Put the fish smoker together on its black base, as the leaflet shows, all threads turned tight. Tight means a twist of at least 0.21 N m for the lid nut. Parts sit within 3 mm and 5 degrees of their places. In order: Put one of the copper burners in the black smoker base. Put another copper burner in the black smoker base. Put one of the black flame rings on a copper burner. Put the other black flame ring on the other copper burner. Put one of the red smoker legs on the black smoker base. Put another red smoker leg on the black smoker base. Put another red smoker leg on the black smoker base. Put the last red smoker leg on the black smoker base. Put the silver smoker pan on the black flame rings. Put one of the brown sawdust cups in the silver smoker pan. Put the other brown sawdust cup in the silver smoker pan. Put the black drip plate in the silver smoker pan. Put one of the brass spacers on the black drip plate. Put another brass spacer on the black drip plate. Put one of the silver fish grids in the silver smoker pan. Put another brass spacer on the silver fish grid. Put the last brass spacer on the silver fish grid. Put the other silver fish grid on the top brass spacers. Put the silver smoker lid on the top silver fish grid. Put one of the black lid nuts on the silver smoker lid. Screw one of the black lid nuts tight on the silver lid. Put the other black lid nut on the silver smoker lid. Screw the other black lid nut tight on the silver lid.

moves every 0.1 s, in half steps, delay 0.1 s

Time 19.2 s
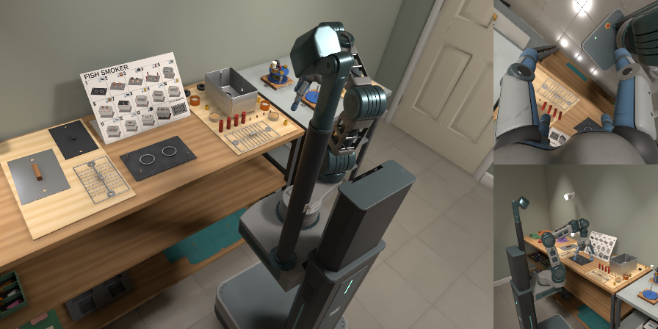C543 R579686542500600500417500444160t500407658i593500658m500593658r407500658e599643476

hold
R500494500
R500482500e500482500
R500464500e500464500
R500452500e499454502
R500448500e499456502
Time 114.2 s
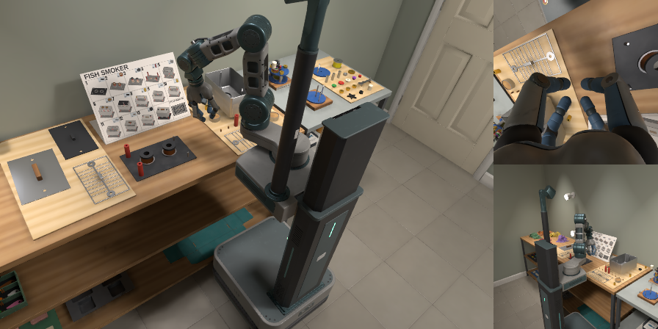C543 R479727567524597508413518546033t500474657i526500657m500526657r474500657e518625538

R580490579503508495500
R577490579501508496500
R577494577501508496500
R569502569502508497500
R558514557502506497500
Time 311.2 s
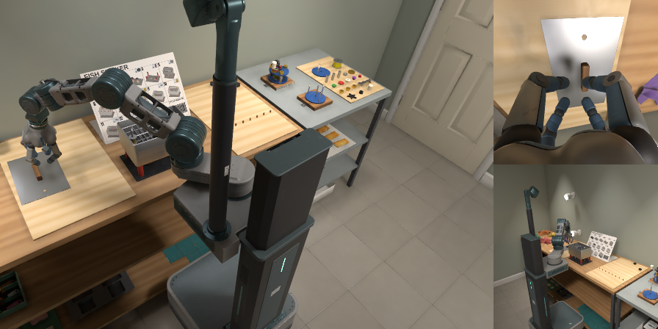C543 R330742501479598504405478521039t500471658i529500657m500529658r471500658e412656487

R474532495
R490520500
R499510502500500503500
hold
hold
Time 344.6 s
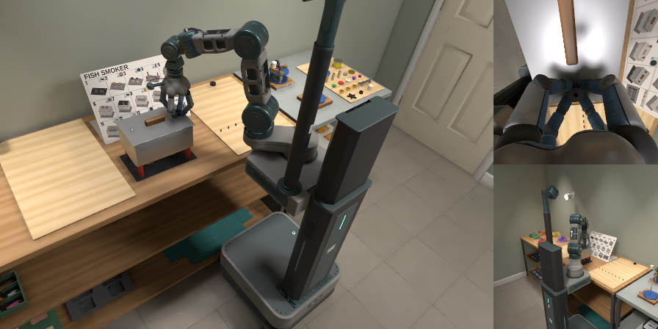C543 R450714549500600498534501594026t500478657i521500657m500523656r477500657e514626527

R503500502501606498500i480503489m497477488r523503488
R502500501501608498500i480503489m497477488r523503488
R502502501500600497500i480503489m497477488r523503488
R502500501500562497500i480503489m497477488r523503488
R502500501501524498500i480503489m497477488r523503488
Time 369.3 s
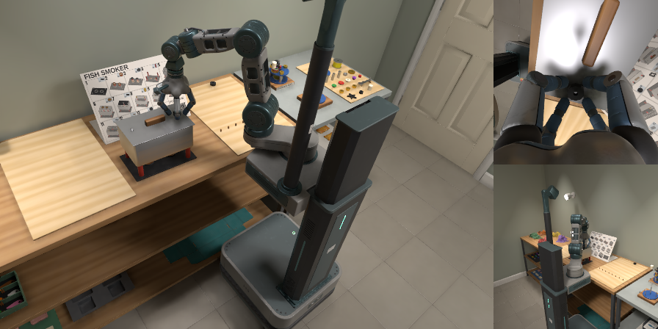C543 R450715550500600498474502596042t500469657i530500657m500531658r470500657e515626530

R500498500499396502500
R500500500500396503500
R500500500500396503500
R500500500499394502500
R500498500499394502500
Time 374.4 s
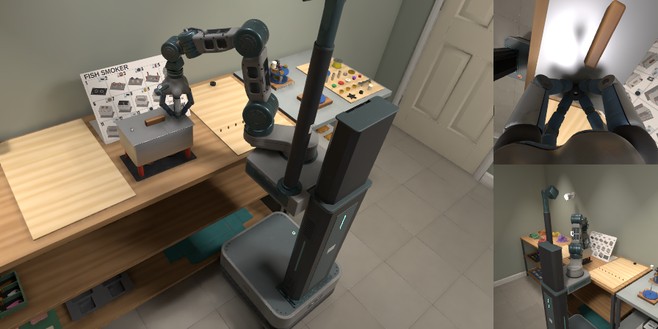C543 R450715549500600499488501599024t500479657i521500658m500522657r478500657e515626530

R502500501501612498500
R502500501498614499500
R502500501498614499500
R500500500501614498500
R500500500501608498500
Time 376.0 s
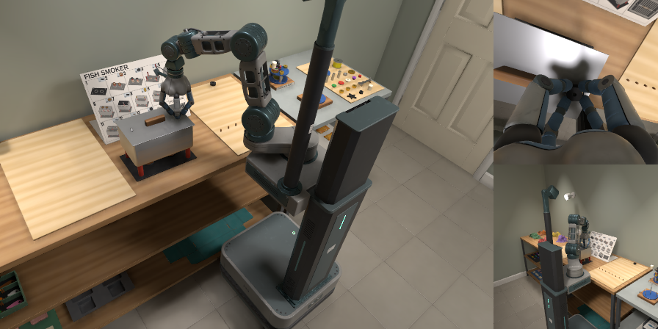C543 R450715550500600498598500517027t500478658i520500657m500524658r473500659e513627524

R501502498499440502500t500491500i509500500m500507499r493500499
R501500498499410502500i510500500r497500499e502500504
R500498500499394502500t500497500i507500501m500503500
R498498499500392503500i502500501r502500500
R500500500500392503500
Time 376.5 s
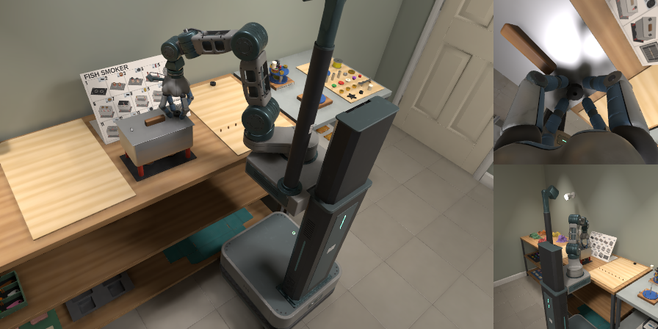C543 R450715549500600498570501571043t500469658i531500657m500531657r468500658e513626526

R500500503499392502500
R502500501499392502500
R500500500499392502500
R500500500499392502500
R500500500499400502500
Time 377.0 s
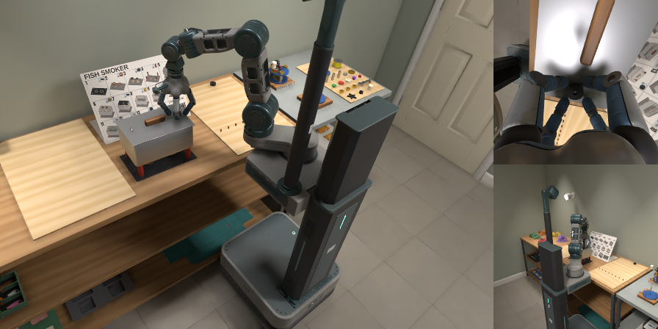C543 R450715550500600498478502598043t500469657i531500658m500531657r469500658e515626530

R500500500500436500500
R500500500500476500500
R500500500
hold
hold
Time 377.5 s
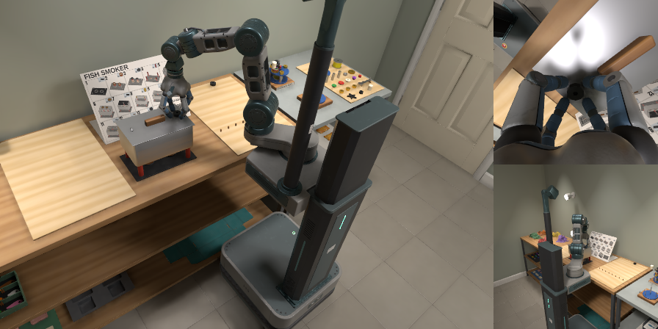C543 R450715549501600498435502576043t500469657i531500658m500531657r469500658e515626532

hold
R500500500500504500500t500505500i494500500m500495500r506500500
R500500500500506500500
R500500500500508500500t500505500i494500500m500495500r506500500
R500498500500510500500t500505500i494500500m500495500r506500500
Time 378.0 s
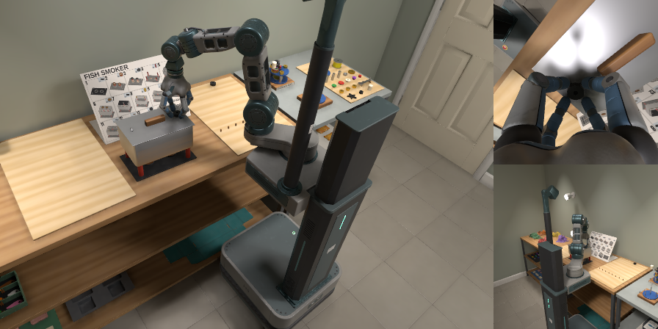C543 R450715550501600498437502578036t500473657i527500658m500528657r473500658e515626532

R500498500500516500500t500505500i494500500m500495500r506500500
R500500500500528500500t500499500i499500500m500495500r506500500
R500500500500556500500t500499500m500495500r501500499
R500500500501576498500t500505498i492500497m500496498r507500497
R500500500501554498500t500512495i482500492m500489494r515500492
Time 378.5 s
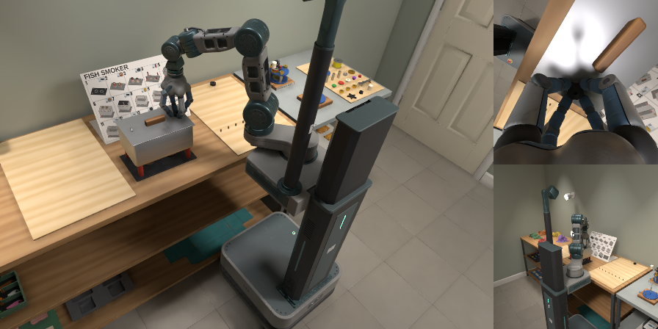C543 R450715550500600498459502591029t500475658i525500659m500522658r478500659e515626531

R500500500500522500500t500517493i475500488m500481490r524500488
Rt500517492i474500486m500478488r526500486
Rm500479489
R500500500500506500500
R500500500500538500500
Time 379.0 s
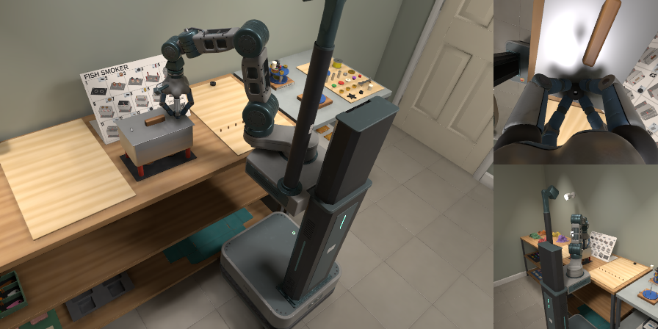C543 R450715550500600498482502598025t500477657i522500658m500521657r478500658e515626530

R500500500501568498500
R499498502501554498500
R499498502500524500500
hold
hold
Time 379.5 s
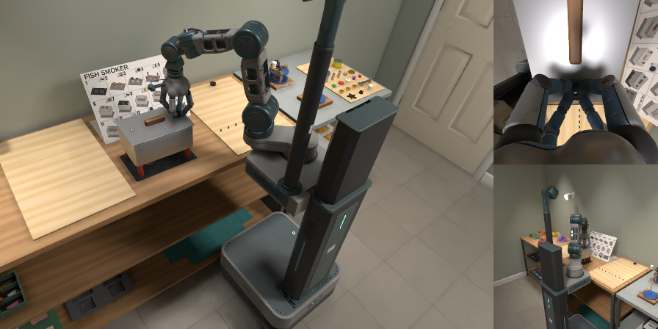C543 R450715549500600498517502599024t500478657i521500658m500521657r479500658e514626528

R499500502501542498500
R500500503501576498500
R500500503500560500500
R500500503500526500500i476499487m500478488r525499486
hold
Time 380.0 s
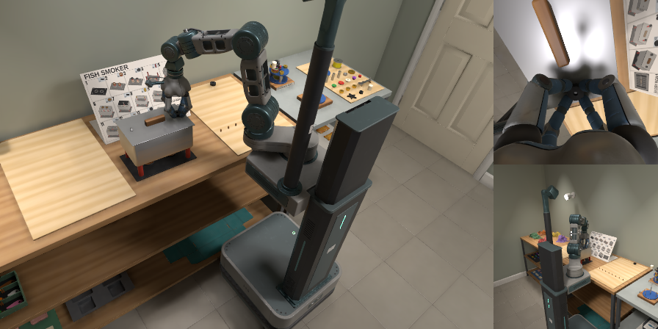C543 R450715549500600498548501588025t500478657i522500658m500522657r478500658e514626527

hold
R500498503t500507497i488500495m500488495r513500494
Rt500499500i501500500m500499500r501500500
Rt500498500i502500500m500502500r498500500
R500494500t500497500i504500500m500505500r496500500
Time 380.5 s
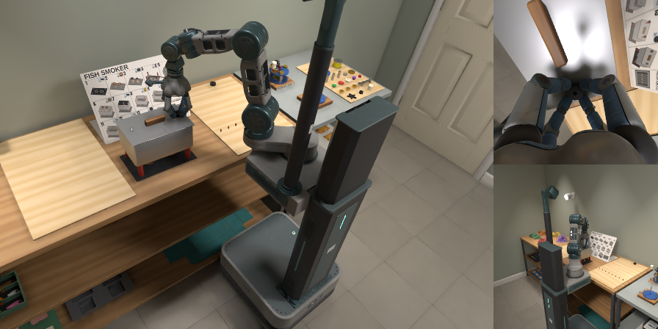C543 R450715550500600498550501587028t500475658i523500658m500522657r476500659e514626527

R498482499t500493499i509500499m500509500r491500499
R500468503t500493499m500508500r491500498
R504450515500498500500t500496500i505500499r495500499
R507438532500492500500r499500500
R513446557502480501500t500501501
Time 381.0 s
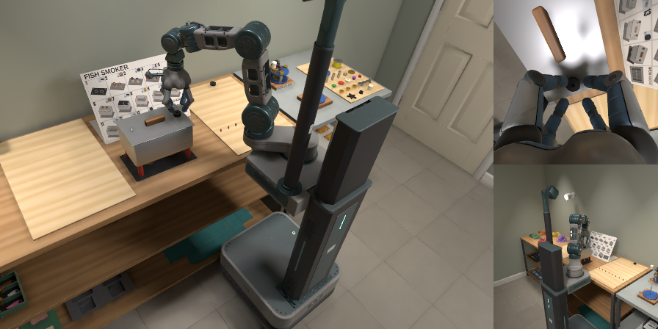C543 R450706552500600499550501587045t500468657i532500657m500531657r467500657e515626527

R518468577502468501500
R519496590503464502500
R518518592504462501500
R519532590504462501500
R519538590504462501500
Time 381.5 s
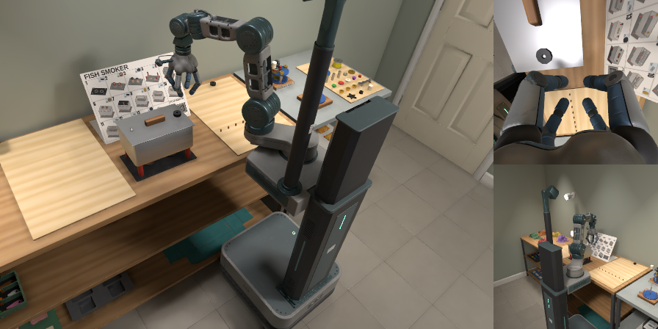C543 R455703573499600501522499598044t500469658i532500657m500532657r468500658e517626536

R520538591504462501500
R520538591504462501500
R519538590504462501500
R519538590506462502500
R519536590506462502500
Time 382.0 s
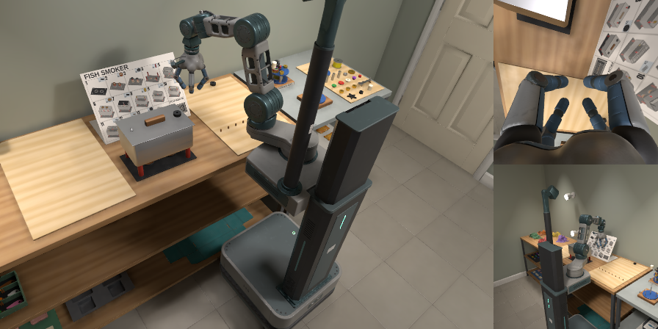C543 R460713597497600504487496599044t500469658i532500657m500532657r468500658e515628550

R522536590504464501500
R520538591504464501500
R519538590506462502500
R519538590507462500500
R519538590506462499500
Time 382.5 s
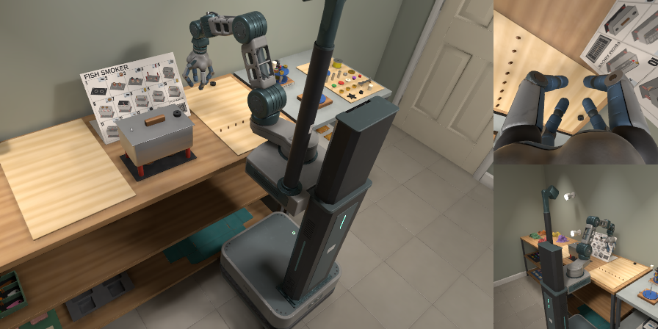C543 R465723622495600507454492589044t500469658i532500657m500532657r468500658e514632566

R519538590506462499500
R519536590507462500500
R520536588507462500500
R519538590508464499500
R520538591507464497500
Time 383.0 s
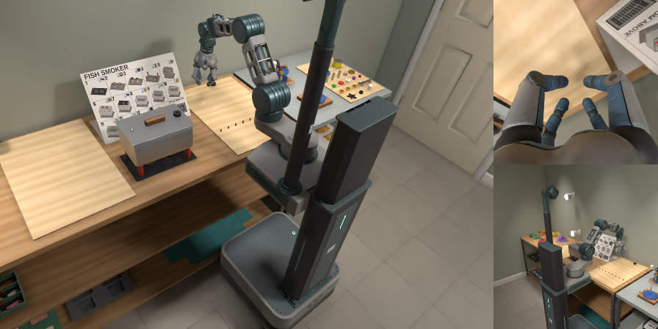C543 R470733646493599510426489567044t500469658i532500657m500532657r468500658e514641584

R519538590507462497500
R519538590507462500500
R519538590508464499500
R519536586507466497500
R517534579507468497500
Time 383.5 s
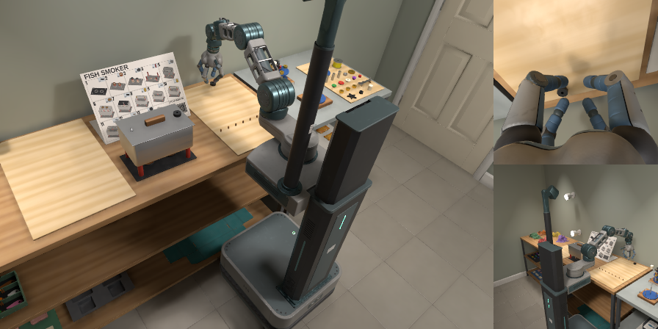C543 R475744670492599513408488538044t500469658i532500657m500532657r468500658e516656601

R514532567506474499500
R509532549504482501500
R504528528
R502520514
R499510504
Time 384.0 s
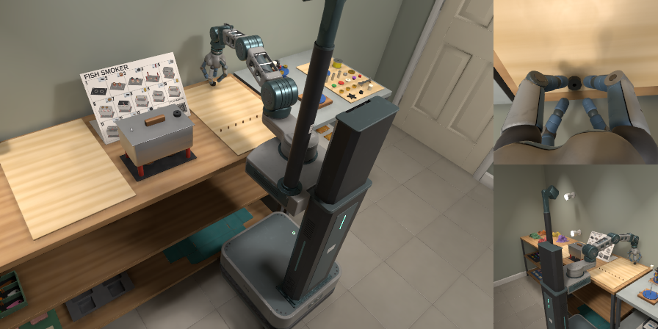C543 R478752683491599514403488521044t500469658i532500657m500532657r468500658e518673612

hold
hold
hold
R503514500501500498500
R504526501
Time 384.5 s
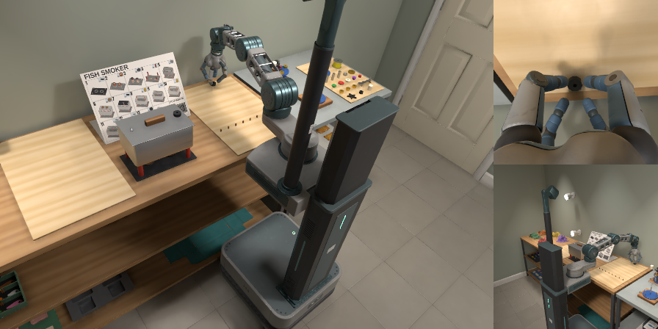C543 R478753684490598515403488521044t500469658i532500657m500532657r468500658e518674612

R503528500
R502520501
hold
R500502500
hold
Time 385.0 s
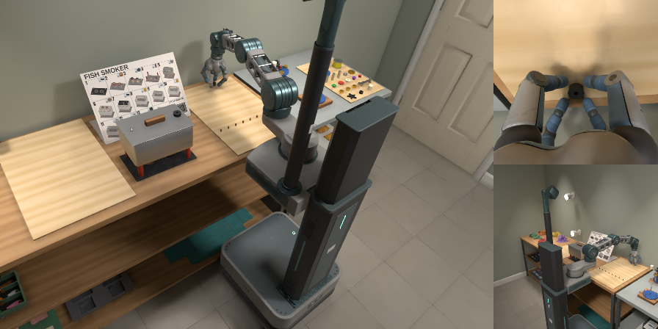C543 R479758684491599515403488521044t500469658i532500657m500532657r468500658e518676613

hold
R500502500t500506500i496500500m500495500r506500500
hold
Rt500506500i496500500m500495500r506500500
Rt500506500i496500500m500495500r506500500
Rt500506500i496500500m500495500r506500500
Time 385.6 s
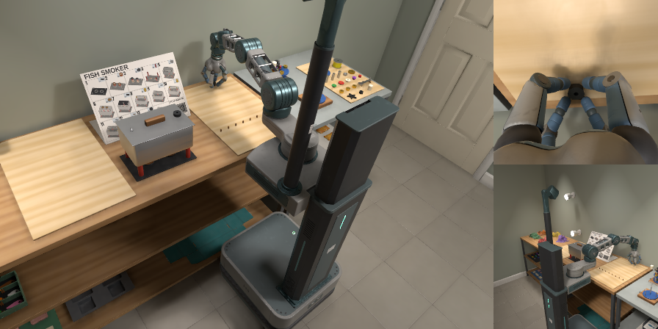C543 R479759684491598515403488521034t500474658i528500657m500527657r473500658e518676612

Rt500506500i496500500m500495500r506500500
R500498500t500501500i496500501m500500499r501500500
R500494500t500500499i496500500m500500499
R500480500t500504498i499500499m500496498r504500498
R499466494t500510496i492500496m500488496r513500495
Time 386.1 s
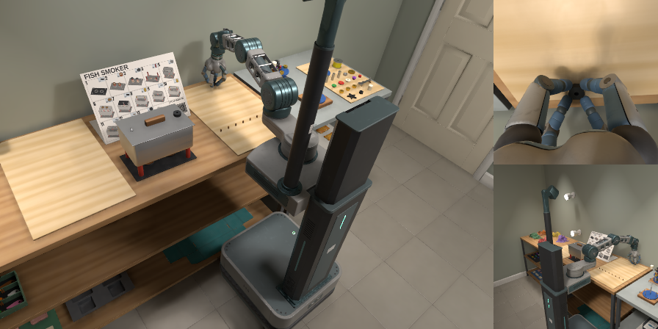C543 R479758684491598515403488521028t500478658i524500658m500526658r477500658e518676612

R499452474500496500500t500514494i485500492m500481492r520500491
R498442449498490499500i484500492
R493444421498482499500t500513494i483500492m500481491r519500490
R489454403498476496500t500514493i482500491m500479490r521500489
R485460395498474496500t500515493i480500490m500477489r522500488
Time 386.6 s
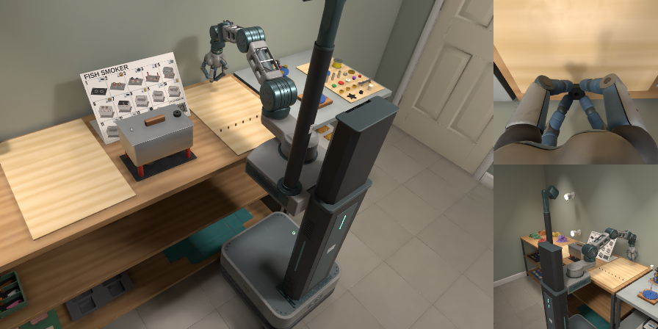C543 R478746674490599514402488514024t500480657i523500657m500524657r479500658e518659605

R480462394497472498500t500516492i479500489m500476488r524500487e494430426
R477462395497472498500e494442429
R472460396498472496500
R469460399498472496500
R467462399497474498500
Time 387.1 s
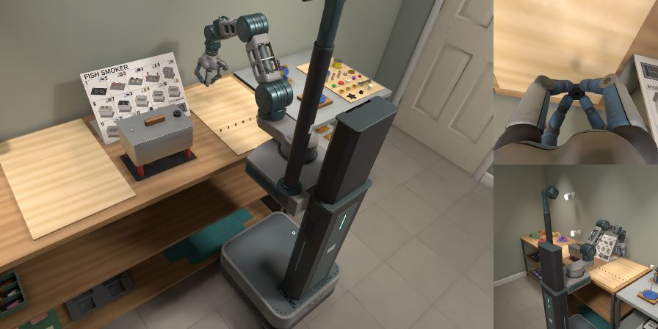C543 R472735646489599511401490489024t500481657i522500657m500523657r479500658e518640586

R462462399497474498500
R459462399497472498500
R457462402497472498500
R454464403497472498500
R453464404498472499500
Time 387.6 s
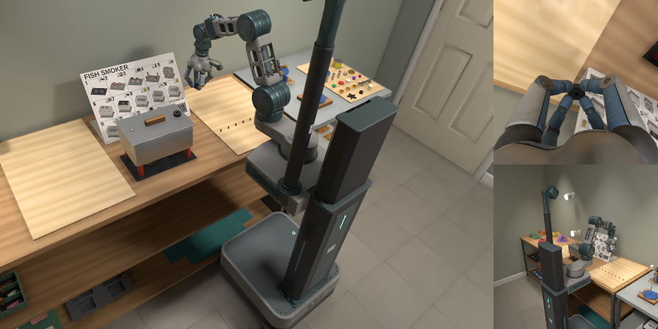C543 R462725619489599507407492465024t500481657i522500657m500523657r479500658e518632570

R452464406497472500500
R450464405497472500500
R449464406497472500500
R446464407499472502500
R448464408500472500500
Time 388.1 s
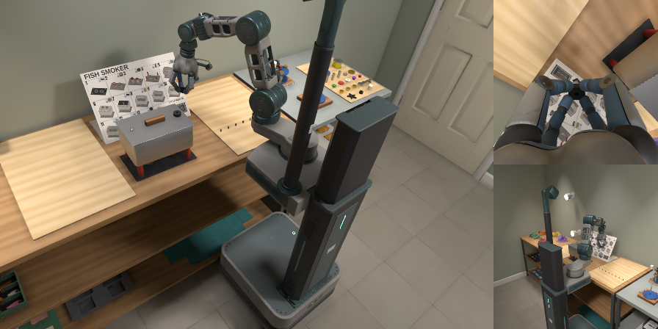C543 R449715594487599503419491443024t500481657i522500657m500523657r479500658e516629557

R446472407498472499500
R443478405497472500500
R443482405499472502500
R446482404500472503500
R446484404498470503500
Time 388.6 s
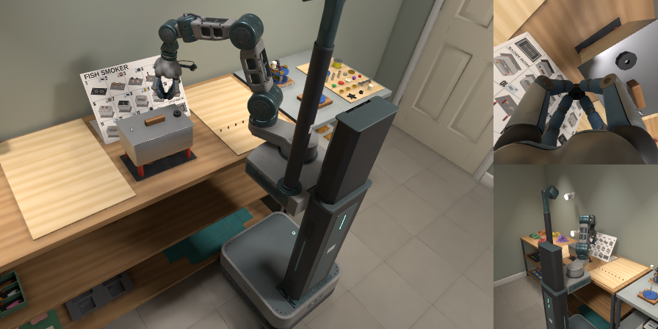C543 R435708568487599499436491424024t500481657i522500657m500523657r479500658e510629548

R446484404498470503500
R446484404498472503500
R448484401500472503500
R450488405500472503500
R454492410499474504500
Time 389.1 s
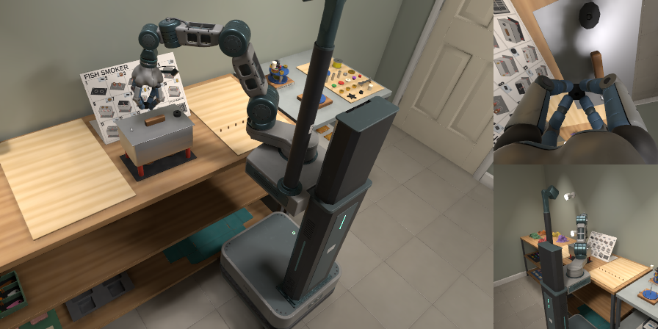C543 R420704542486599495459489409024t500481657i522500657m500523657r479500658e501632540

R464498427498480503500
R473504441499484502500
R482506460499490502500
R489504475
hold
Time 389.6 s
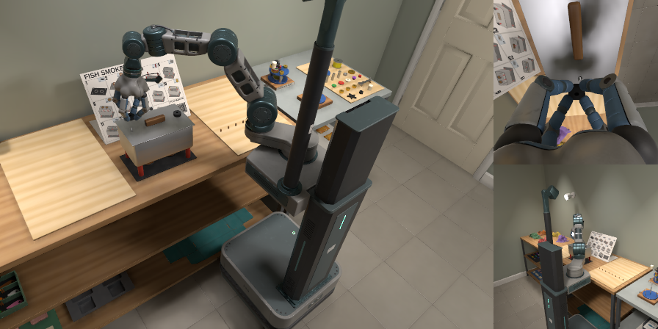C543 R411704524486599492476488404024t500481657i522500657m500523657r479500658e492636533

R500500497
hold
hold
hold
R502506501503486502500
R502516501505474504500
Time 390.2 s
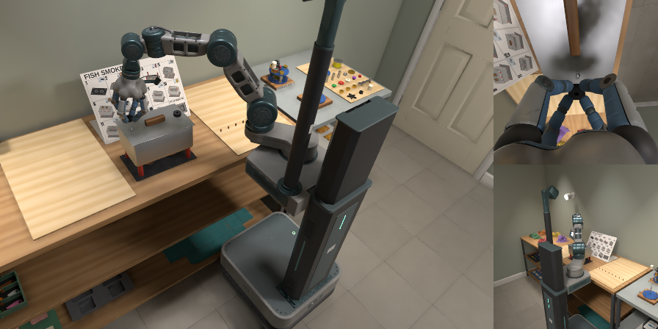C543 R411704522485599491477488403024t500481657i522500657m500523657r479500658e492637532

R503520500505470504500
R503520502505470504500
R504518501505468504500
R503518500506470502500
R501516498504482501500
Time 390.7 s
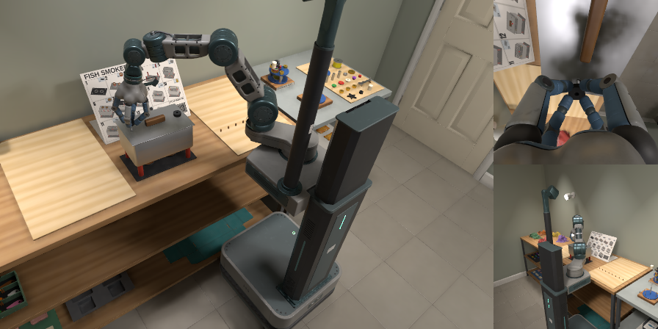C543 R411709523484598492505493400024t500481657i522500657m500523657r479500658e493636533

R500512500
R502510501
R502510501
R500510500
R500510500
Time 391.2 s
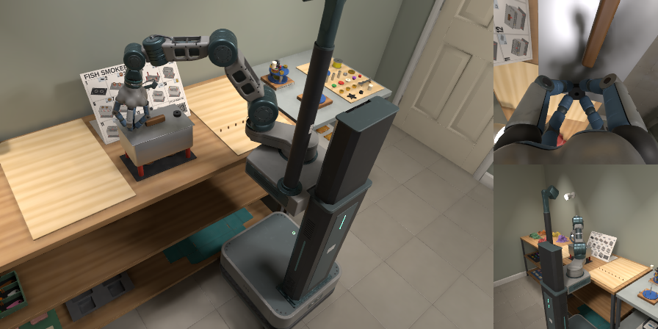C543 R411712522485599492510494401024t500481657i522500657m500523657r479500658e492637532

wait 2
Rt500511495i484501492m499482492r519501491
Rt500504499i494500498m500494498r507500498
Rt500499500i501500500m500501500r499500500
Rt500497500i503500500m500503500r497500500
Rt500495499i505500499m500505499r495500499
Rt500488499i511500500m500510499r490500498
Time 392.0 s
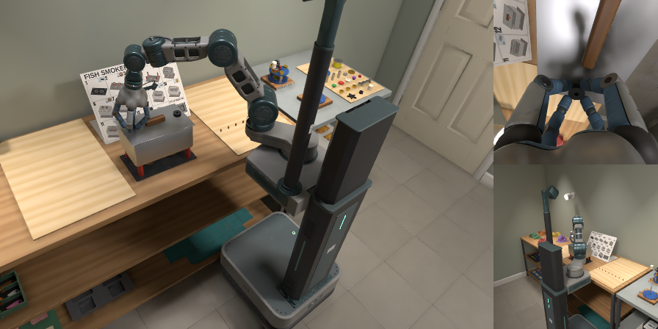C543 R411713522485599492510494401029t500478658i524500657m500526658r476500659e492637532

Rt500491500i508500501m500507500r492500499
R500500500t500495500i503500501m500502500r495500500
Rr499500500
R500500500500500497500
R500500500503500492500
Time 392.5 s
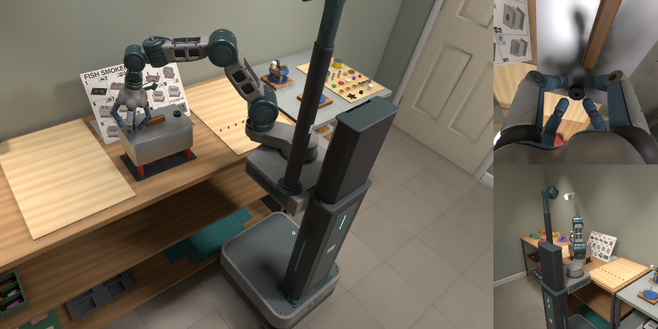C543 R411714522485599492510494401045t500468657i532500657m500532657r468500657e492637532

R498500499507500487500
R498502496509500484500
R498500496508500486500
R500500497508500489500
R501500498506500492500
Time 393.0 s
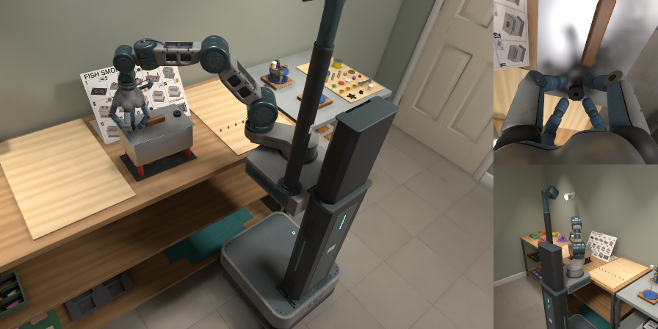C543 R411714522496600498510498400044t500468657i531500657m500532657r468500657e486641529

R501500498504494495500
R500500500502464497500
R500500500501434498500
R500500500500418500500
R502500501500416500500
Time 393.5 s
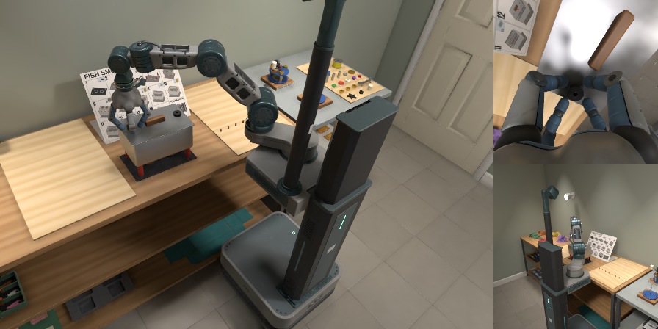C543 R411714522500600500541500409044t500468657i531500657m500532657r468500657e483644527

R500500500500414500500
R500500500500414500500
R500500500500416500500
R500500500500422500500
R500500500500450500500
